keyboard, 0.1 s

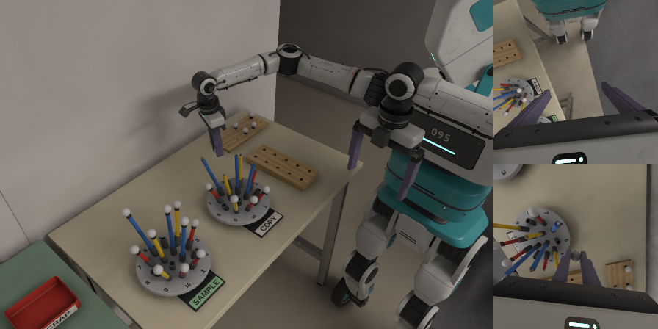R -102 835 1047, 11 99 1, -42 4 91, 23. L 305 632 682, 0 100 0, 66 0 -75, 128. Base. Camera 988, 0 65 76, 100 0 0

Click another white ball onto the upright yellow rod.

R> d4 r8 s20 q1 l1 x23
